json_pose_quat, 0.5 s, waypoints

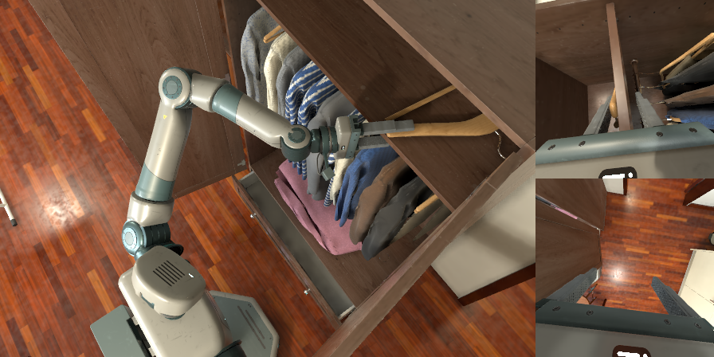R 456 -637 1430, 0 0 -100, 0 -100 0, 128. L 725 -17 1669, 87 -49 0, 0 0 -100, 51. Camera 183 -291 2599, 21 36 -91, 82 -56 -3
{"right": {"position": [0.456, -0.637, 1.430], "rotation": [0.001, -1.000, 0.000, 0.001], "gripper": 0.128}, "left": {"position": [0.725, -0.017, 1.669], "rotation": [0.359, -0.358, 0.609, -0.609], "gripper": 0.051}}

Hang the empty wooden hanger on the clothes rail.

{"right": {"position": [0.455, -0.636, 1.430], "rotation": [0.001, -1.000, 0.000, 0.000]}, "left": {"position": [0.658, -0.017, 1.669], "rotation": [0.358, -0.359, 0.610, -0.609], "gripper": 0.050}}
